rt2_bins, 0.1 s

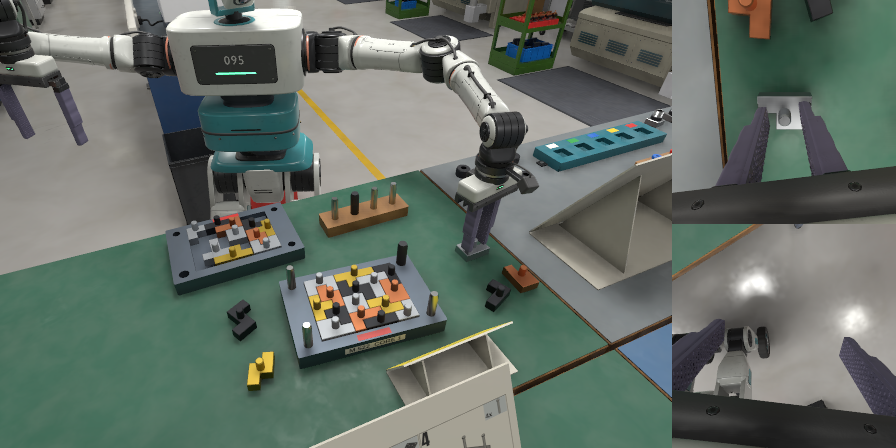R 360 -371 219, 0 0 -100, -26 -97 1, 128. L 533 536 35, 0 0 -100, 53 -84 0, 34. Base. Camera 1211 239 638, -78 0 -63, 2 100 -2

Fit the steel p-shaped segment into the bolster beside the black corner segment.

0 128 128 128 128 128 128 0 128 128 128 128 128 128 255 128 128 128
